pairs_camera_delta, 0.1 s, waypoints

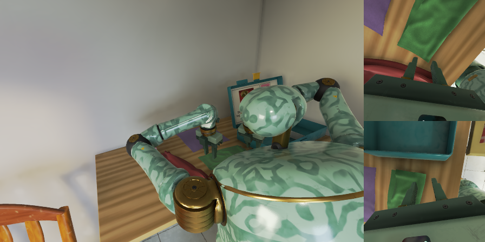R 338 120 837, 30 73 62, 69 28 -67, 37. L 129 149 802, 15 85 50, 67 28 -68, 35. Base. Camera 544, -8 -91 -40

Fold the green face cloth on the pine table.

R: position x=-2 y=+1 z=-6 rotation rx=-1.3 ry=-6.7 rz=-3.1 | L: position x=-5 y=-8 z=+7 rotation rx=-2.2 ry=-6.9 rz=-2.6 grip=+3 | base forward=+0 left=+0 turn_left=+0.0
